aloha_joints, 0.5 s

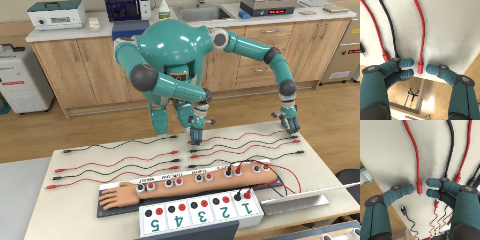R joints 118 28 -107 107 83 -75 119, 406 -33 9, 18 -27 -95, 95 -19 23, 22, tips 0 -20 129, 12 19 131, -12 19 130. L joints 40 73 -22 102 56 -82 21, 506 446 9, 26 18 -95, -95 20 -22, 21, tips 0 20 129, 12 -19 130, -12 -19 130. Torso joints 427. Base. Camera 1050 -325 780, -70 25 -67, 35 94 -1
[0.690, 1.272, -0.391, 1.788, 0.982, -1.429, 0.363, 0.17, 0.000, 0.020, 0.129, 0.012, -0.019, 0.130, -0.012, -0.019, 0.130, 2.053, 0.481, -1.861, 1.875, 1.442, -1.312, 2.069, 0.18, 0.000, -0.020, 0.129, 0.012, 0.019, 0.131, -0.012, 0.019, 0.130, 0.427, 0.000, 0.000, 0.000]

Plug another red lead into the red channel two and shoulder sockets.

[0.686, 1.261, -0.398, 1.773, 0.971, -1.415, 0.357, 0.13, 0.000, 0.015, 0.129, 0.012, -0.015, 0.130, -0.012, -0.015, 0.130, 2.041, 0.473, -1.867, 1.864, 1.432, -1.308, 2.070, 0.13, 0.000, -0.015, 0.129, 0.012, 0.015, 0.131, -0.012, 0.015, 0.130, 0.426, 0.000, 0.000, 0.000]
